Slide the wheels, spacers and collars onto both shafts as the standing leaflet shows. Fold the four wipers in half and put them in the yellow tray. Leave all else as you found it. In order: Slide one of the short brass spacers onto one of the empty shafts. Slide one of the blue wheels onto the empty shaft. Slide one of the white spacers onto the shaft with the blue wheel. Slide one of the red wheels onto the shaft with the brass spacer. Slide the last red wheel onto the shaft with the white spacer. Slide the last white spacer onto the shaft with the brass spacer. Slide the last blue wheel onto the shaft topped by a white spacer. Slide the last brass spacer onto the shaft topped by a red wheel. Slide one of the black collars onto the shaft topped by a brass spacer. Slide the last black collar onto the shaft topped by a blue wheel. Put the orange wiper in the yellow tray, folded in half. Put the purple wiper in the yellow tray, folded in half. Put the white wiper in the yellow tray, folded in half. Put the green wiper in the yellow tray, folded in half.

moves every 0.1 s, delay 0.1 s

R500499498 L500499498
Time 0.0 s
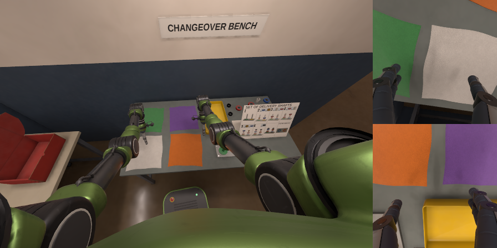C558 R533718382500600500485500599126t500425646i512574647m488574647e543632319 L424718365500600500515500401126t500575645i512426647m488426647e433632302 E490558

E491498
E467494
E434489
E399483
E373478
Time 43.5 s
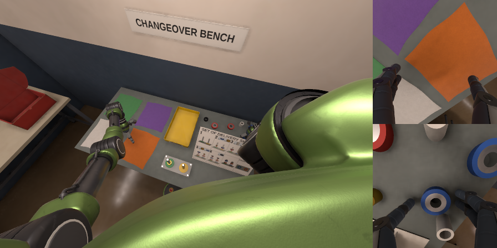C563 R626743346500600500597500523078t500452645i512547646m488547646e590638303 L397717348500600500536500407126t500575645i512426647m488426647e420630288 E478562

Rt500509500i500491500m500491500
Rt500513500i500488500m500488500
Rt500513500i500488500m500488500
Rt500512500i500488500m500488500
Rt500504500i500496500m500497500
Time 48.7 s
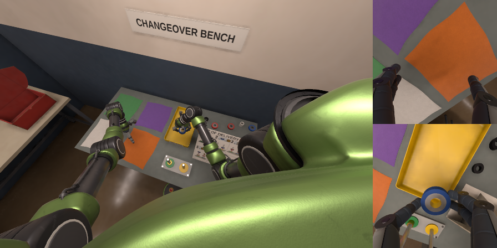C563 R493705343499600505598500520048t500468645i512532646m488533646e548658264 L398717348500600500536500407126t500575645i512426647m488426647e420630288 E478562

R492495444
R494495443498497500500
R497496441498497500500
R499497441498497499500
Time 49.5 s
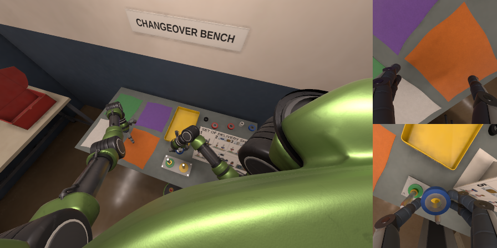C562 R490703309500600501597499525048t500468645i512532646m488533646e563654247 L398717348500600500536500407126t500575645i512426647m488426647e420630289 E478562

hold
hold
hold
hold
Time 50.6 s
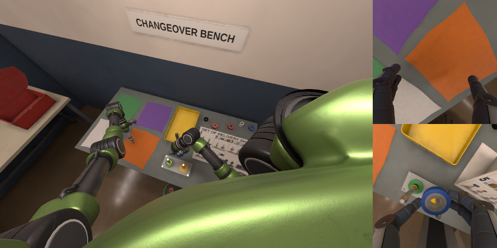C563 R490703306500600500597500526048t500468645i512532646m488533646e565654246 L398717348500600500536500407126t500575645i512426647m488426647e420630289 E478562

R508501478
R509502472
R510503469
R510505470
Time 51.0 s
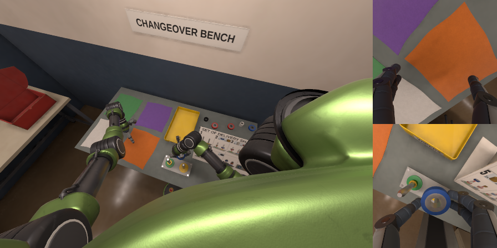C563 R492704299500600500597500526048t500468645i512532646m488533646e572651242 L398717348500600500536500407126t500575645i512426647m488426647e420630289 E478562

R509507470
R508509473
R506511479
R504512486
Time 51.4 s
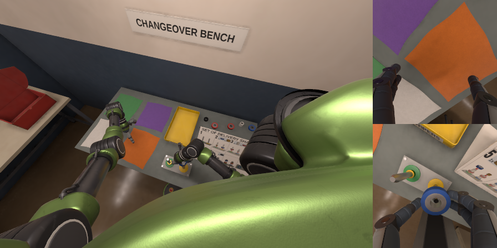C563 R495706289500600500597500526048t500468645i512532646m488533646e580648240 L397717348500600500536500407126t500575645i512426647m488426647e420630289 E478562

R502509493
hold
hold
hold
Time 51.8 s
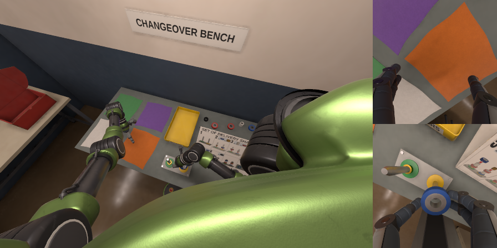C563 R495709287500600500597500526048t500468645i512532646m488533646e582647240 L397717348500600500536500407126t500575645i512426647m488426647e420630289 E478562

R501502499
R501504499
R501506499
R500507499
R500508499
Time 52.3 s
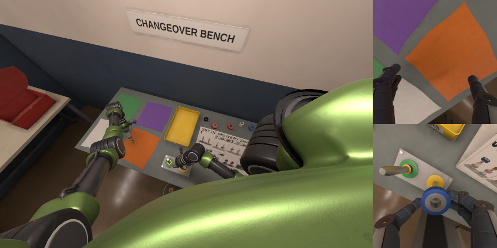C563 R496710287500600500597500526048t500468645i512532646m488533646e582647240 L397717348500600500536500407126t500575645i512426647m488426647e420630289 E478562

R500508499
R500509498
R501510498
R501511498
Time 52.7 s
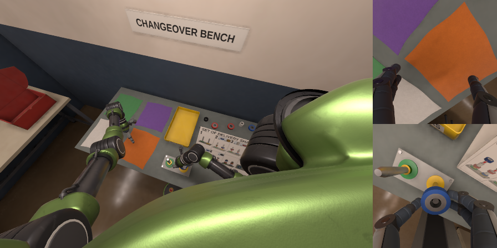C563 R495713287500600500597500526048t500468645i512532646m488533646e581647240 L398717348500600500536500407126t500575645i512426647m488426647e420630289 E478562

R501513498
R501515497
R501517497
R501519497
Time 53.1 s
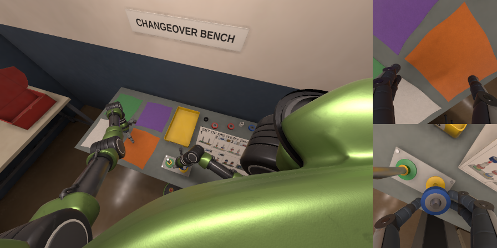C563 R495718287500600500597500526048t500468645i512532646m488533646e581648241 L398717348500600500536500407126t500575645i512426647m488426647e420630289 E478562

R501520497
R501521497
R501521497
R501521497
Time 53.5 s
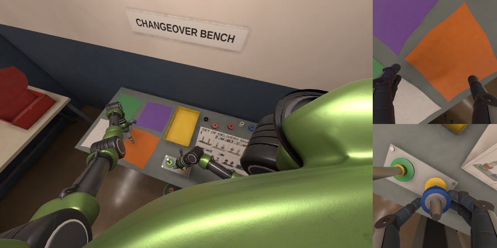C563 R495724287500600500597500526048t500468645i512532646m488533646e580648241 L398717348500600500536500407126t500575645i512426647m488426647e420630289 E478562

R501519497
R501517497
R501514497
R501511497
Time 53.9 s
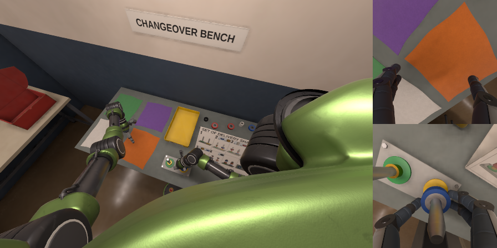C563 R495730287500600500597500526048t500468645i512532646m488533646e579649242 L398717348500600500536500407126t500575645i512426647m488426647e420630289 E478562

R501508497
hold
R501503497
hold
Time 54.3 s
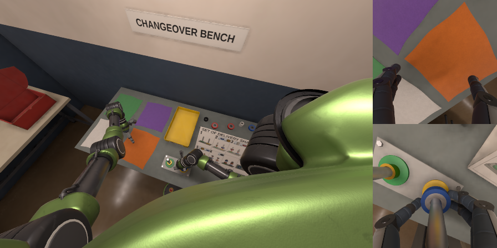C563 R495732287500600500597500526048t500468645i512532646m488533646e578649243 L398717348500600500536500407126t500575645i512426647m488426647e420630289 E478562

hold
hold
R501501498t500506499i500495500m500494499
R501500499t500501500i500499500m500499500
R501495499t500498500i500501500m500502500
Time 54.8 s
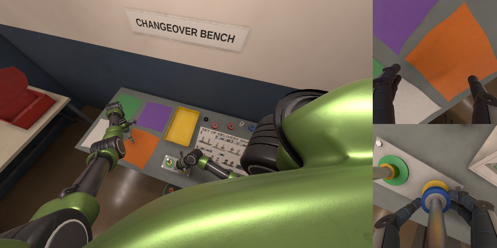C563 R495733287500600500597500526049t500467645i512533647m488533646e578649243 L398717348500600500536500407126t500575645i512426647m488426647e420630289 E478562

R500487499t500497500i500503500m500503500
R500476499t500497500i500504500m500504500
R500468499t500501500i500501500m500501500
R501462499t500493500i500507500m500507500
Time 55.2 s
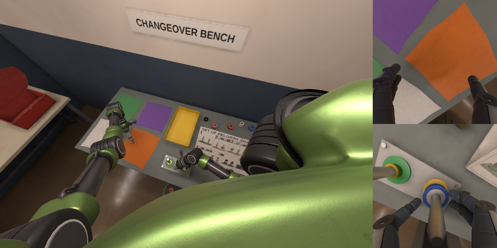C563 R495726287500600500597500526055t500464645i512536646m488536647e579648242 L398717348500600500536500407126t500575645i512426647m488426647e420630289 E478562

R500459499t500497500i500502500m500502500
R500457499i500502500
R500459499
R501466499t500504500i500497500m500497500
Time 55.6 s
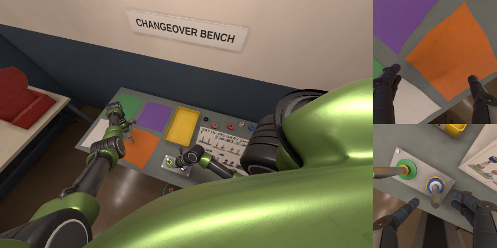C563 R495712287499600500597500526061t500461645i512539647m488539647e581647240 L397717348500600500536500407126t500575645i512426647m488426647e420630289 E478562

R501474499t500502500i500498500
R500484499t500505500i500496500m500496500
Rt500499500i500499500m500499500
R500498499
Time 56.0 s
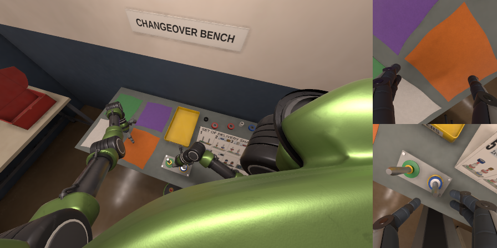C563 R495706287500600500597500526055t500464645i512536647m488536647e582647240 L397717348500600500536500407126t500575645i512426647m488426647e420630289 E478562

hold
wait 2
R496500510500501500500
R491500524
R486500542501502500500
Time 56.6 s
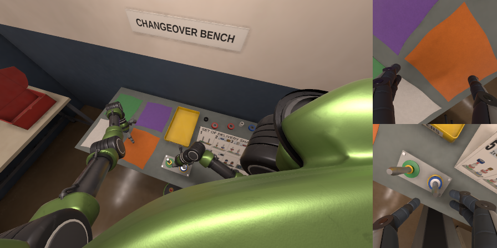C562 R495706289500600500597500526057t500462645i512536647m488536647e578648240 L397717348500600500536500407126t500575645i512426647m488426647e420630289 E478562

R485500555
R486500561502502500500
R489499563502502500500
R494500561502502500500
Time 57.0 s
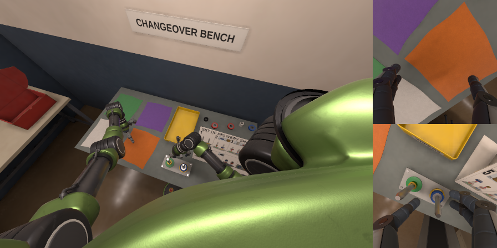C563 R490706307499600501597500524057t500462645i512536647m488536647e563654247 L398717348500600500536500407126t500575645i512426647m488426647e420630289 E478562

R499500560502502500500
R503500558502502501500
R505500556502502501500
R507500555502502500500
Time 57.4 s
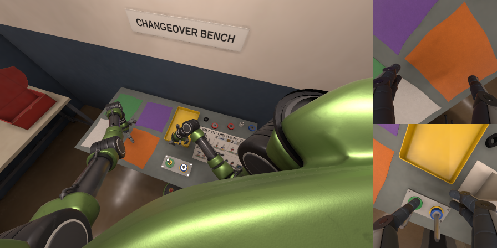C563 R490706328499600502598501521057t500462645i512536647m488536647e552657258 L398717348500600500536500407126t500575645i512426647m488426647e420630289 E478562

R508501553502502500500
R511501553502502500500
R514501551502502500500
R521502551503503500500
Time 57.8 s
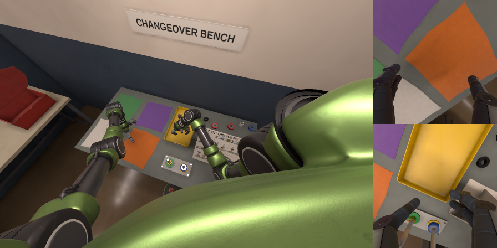C563 R493707346498600504598501519057t500462645i512536647m488536647e546657269 L398717348500600500536500407126t500575645i512426647m488426647e420630288 E478562

R528503551503503500500
R537504549503503499500
R543505548503502499500
R549506544503502499500
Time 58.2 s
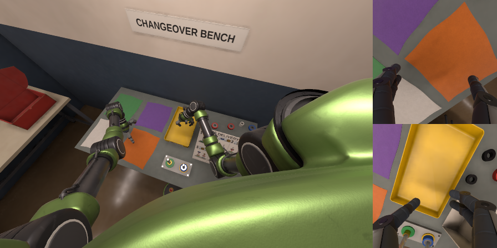C563 R503708363499600507599500516057t500462645i512536647m488536647e544656280 L398717348500600500536500407126t500575645i512426647m488426647e420630288 E478562

R552506540502503500500
R554506533502503500500
R553506527502503499500
R552506519
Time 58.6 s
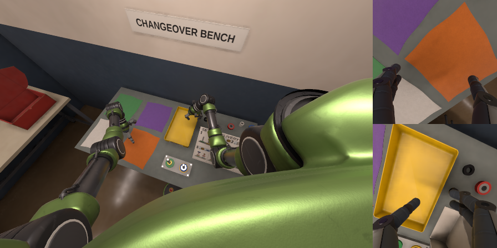C563 R521710376499600509599500513057t500462645i512536647m488536647e546655288 L398717348500600500536500407126t500575645i512426647m488426647e420630288 E478562

R552506513
R554505508501500499500
R556505505501499498500
R559505503
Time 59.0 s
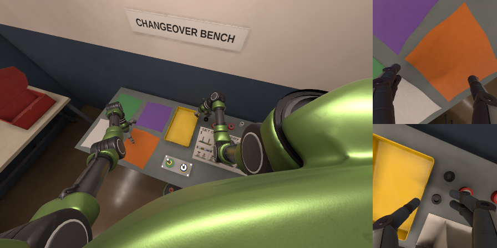C563 R536712381500600510599499512057t500462645i512536647m488536647e549654291 L398717348500600500536500407126t500575645i512426647m488426647e420630288 E478562

R561505501500499498500
R563505498500499498500
R563505496
R562505493500499498500
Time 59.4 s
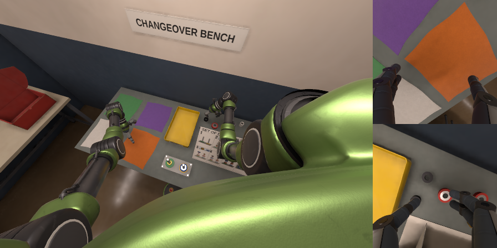C563 R559715381501599510599497513057t500462645i512536647m488536647e555653294 L398717348500600500536500407126t500575645i512426647m488426647e420630288 E478562

R561506490500498498500
R560505488500497498500
R559505485500495497500
R557505481499494497500
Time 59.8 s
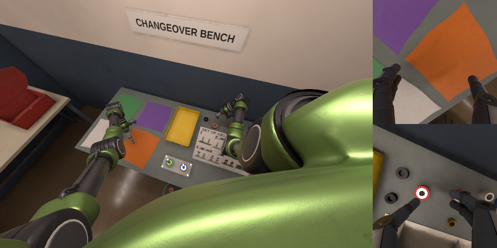C563 R578717379502599511599496515057t500462645i512536647m488536647e560652296 L397717348500600500536500407126t500575645i512426647m488426647e420630288 E478562

R557505479499494496500
R557505476500494496500
R556505474500494496500
R554506472500494496500
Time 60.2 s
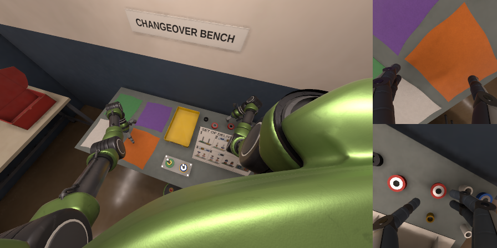C563 R599719371505599511597492523057t500462645i512536647m488536647e568650297 L397717348500600500536500407126t500575645i512426647m488426647e420630288 E478562

R552507471499493497500
R548508470499493497500
R546508469499492497500
R541510464498491497500
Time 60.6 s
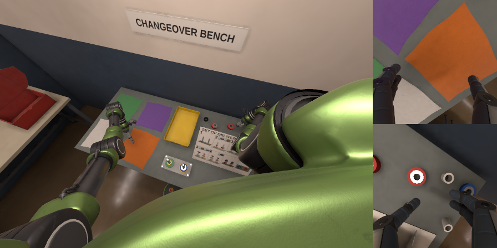C563 R617722361507599511595490531057t500462645i512536647m488536647e574648296 L397717348500600500536500407126t500575645i512426647m488426647e420630288 E478562

R538511459497489498500
R534513453496488498500
R530514450496488499500
R524513454496490499500
